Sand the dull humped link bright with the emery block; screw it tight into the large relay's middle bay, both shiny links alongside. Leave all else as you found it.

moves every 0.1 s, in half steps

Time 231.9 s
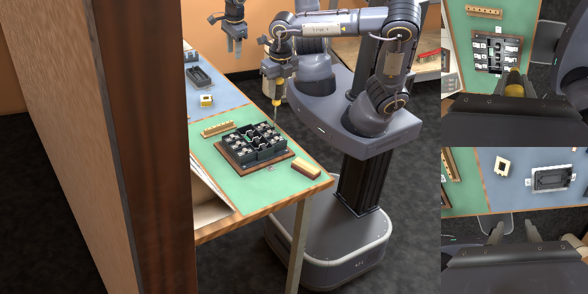C539 R510719655500600500451500587045e569633699 L542709574500600500581500559029e615635549

L503498501500396500500
L503500501500394500500
L504500500500396500500
L504498500500394500500
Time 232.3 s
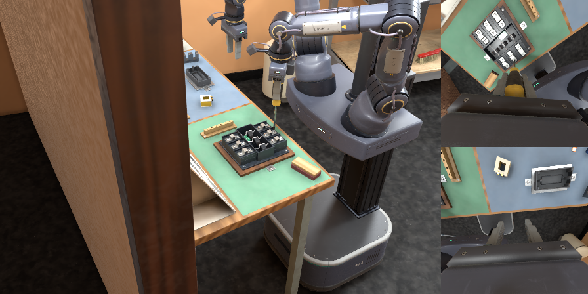C539 R510719655500600500451500587045e569633699 L542710574500600500513500599029e615633552

L503498501500396500500
L501498502500398500500
L503498501500396500500
L503498501500394500500
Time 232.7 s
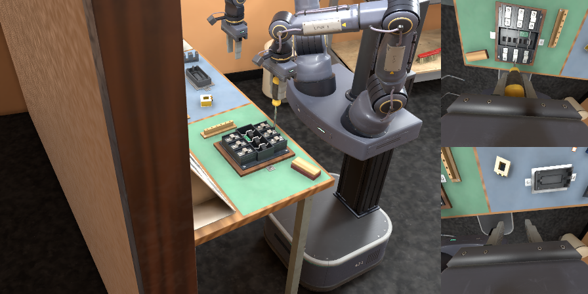C539 R510719655500600500451500587045e569633699 L542710574501600500439501579029e616632555

L503498501500394500500
L501498502501394502500
L501498502499396503500
L501498502500398500500
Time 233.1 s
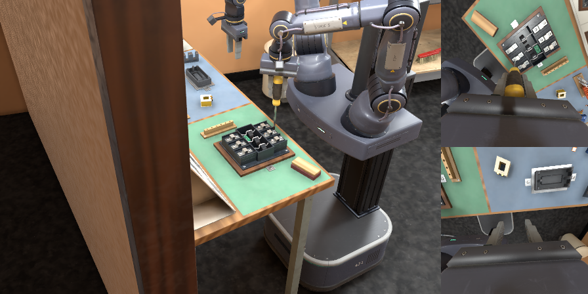C539 R510719655500600500451500587045e569633699 L542709575500600500401500511029e616631558

L500498500500396500500
L502500499500398500500
L502500499500402500500
L502498499500440500500
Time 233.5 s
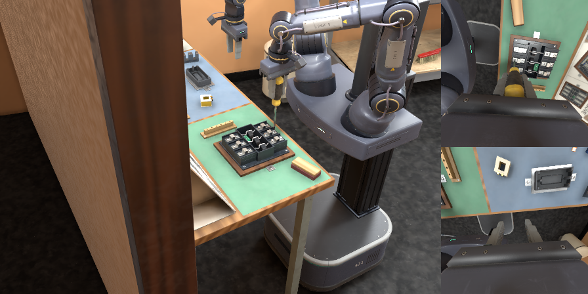C539 R510719655500600500451500587045e569632699 L542710575500600501419501442029e616630560

L501498502500480500500
hold
hold
L504506499
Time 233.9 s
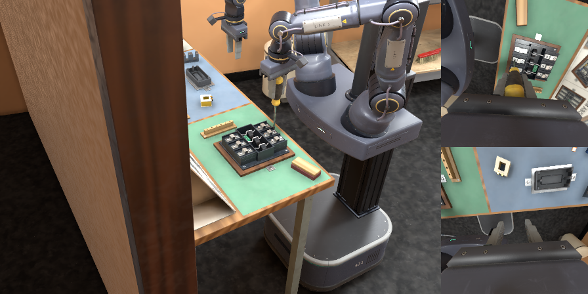C539 R510719655500600500451500587045e569632699 L542710575500600501421501439029e616630561

L504512499500506500500
L502508499500544500500
L504504500500584500500
L504504500500602500500
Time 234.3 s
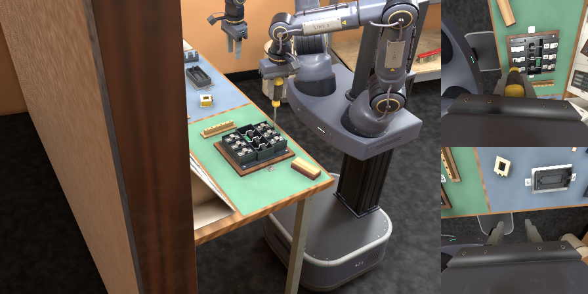C539 R510719656500600500451500587045e569632699 L542711575500600500403500477029e616631560

L504504499500604500500e496506480
L504504499500604500500
L504504499500604500500
L504504499500608500500
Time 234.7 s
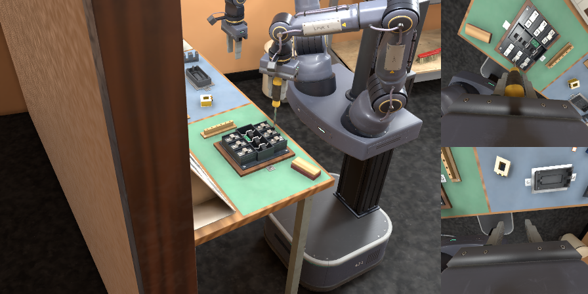C539 R510719655500600500451500587045e569632699 L542711575500600500415500553029e615632556

L504504499500606500500
L504504499500606500500
L504504499500606500500
L501504497500608500500
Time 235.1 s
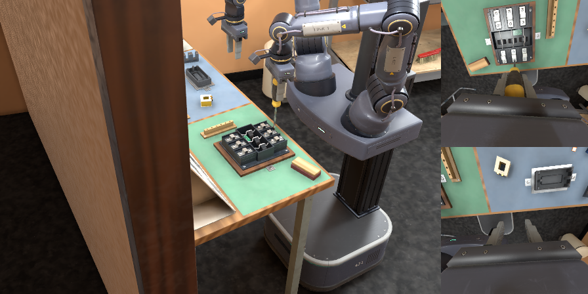C539 R510719655500600500451500587045e569632699 L542711574500600500479500598029e615633554

L501504497500608500500
L501504497500606500500
L502504499498606501500
L502504499498606501500
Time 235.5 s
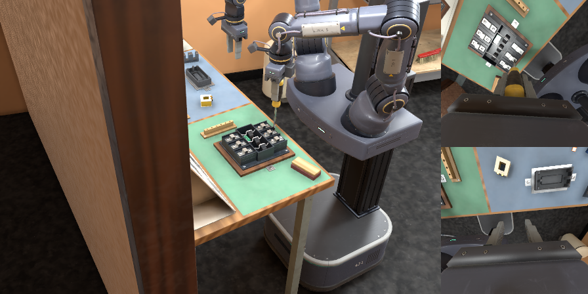C539 R510719655500600500451500587045e569632699 L542711574500600500555500583029e614634551

L502504499500608500500
L502504499500606500500
L500504500501606502500
L500504500501604502500
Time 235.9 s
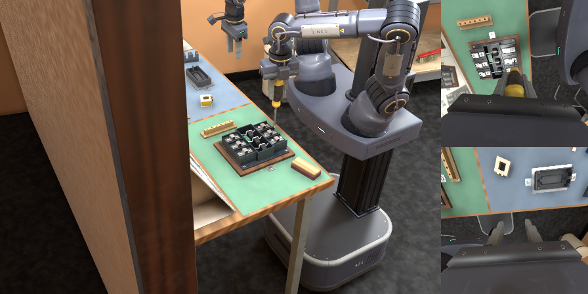C539 R510719655500600500451500587045e569632699 L542711574500600500598500518029e614635548

L500504500500604500500
L501504502500606500500e493514477
L501504502501604502500
L503504501503608501500
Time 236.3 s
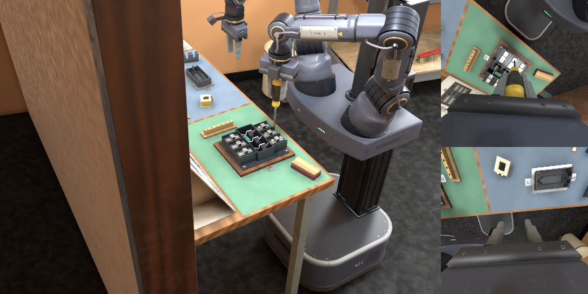C539 R510719655500600500451500587045e569633699 L542711574500600500582500443029e612638544

L503504501503598501500
L501498502500562500500
L501490502500514500500
L503490501500460500500
